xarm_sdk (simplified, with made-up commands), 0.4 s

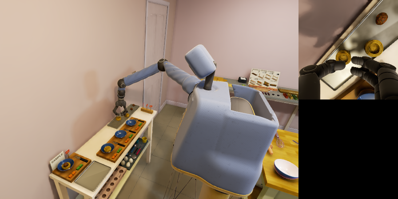R 836 -415 56, 6 6 -100, -78 -62 -8, 12, tips 0 -18 159, 15 17 160, -15 16 160. Base. Camera 75 838 994, 30 -84 -46, -93 -36 5
arm.set_servo_cartesian([836.1, -415.2, 56.2, -175.4, 0.6, -51.7])
arm.set_gripper_position(68)
arm.move_thumb(0.0, -18.1, 158.7)
arm.move_index(15.2, 16.6, 160.4)
arm.move_middle(-15.2, 16.4, 159.9)
base.move(0.0, 0.0, 0.0)

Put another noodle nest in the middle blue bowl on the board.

arm.set_servo_cartesian([837.1, -415.1, 46.8, -175.4, 0.2, -51.7])
arm.move_thumb(0.0, -18.2, 158.6)
arm.move_index(15.2, 16.7, 160.3)
arm.move_middle(-15.2, 16.5, 159.8)
